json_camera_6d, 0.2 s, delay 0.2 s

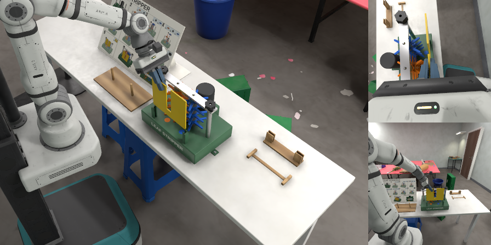R -75 -124 1433, 36 85 37, -73 51 -46, 3. Base. Camera 1252, 1 -66 -75
{"arm": {"position": [-0.075, -0.124, 1.433], "rotation": [0.580, 0.106, -0.807, -0.729, 0.509, -0.457], "gripper": 0.003}, "base": [0.000, 0.000, 0.000]}

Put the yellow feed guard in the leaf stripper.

{"arm": {"position": [-0.076, -0.119, 1.436], "rotation": [0.580, 0.107, -0.808, -0.730, 0.509, -0.457], "gripper": 0.000}, "base": [0.000, 0.000, 0.000]}
